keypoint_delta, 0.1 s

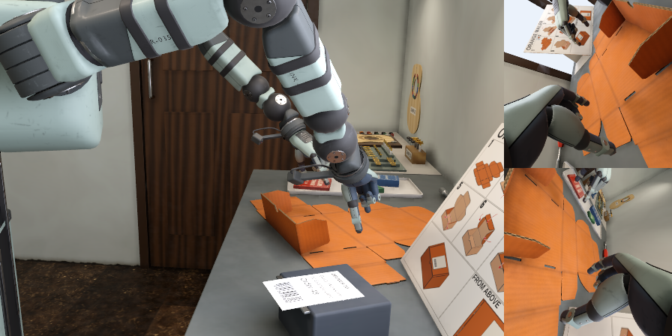R 207 303 837, 28 96 1, 40 -12 91, 48, tips 13 -2 104, 13 79 104, 5 37 62, -8 34 55. L 155 310 1122, 27 96 4, -56 12 82, 47, tips 13 2 105, 13 -80 107, 5 -36 62, -8 -34 55. Base. Camera 390, 0 25 97, 100 -1 0

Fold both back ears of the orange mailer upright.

R516509500512498512498497505t500506496i500497498m500500500r500500501 L504509508507499493502497501t500498496i499499498m500500501r500500501
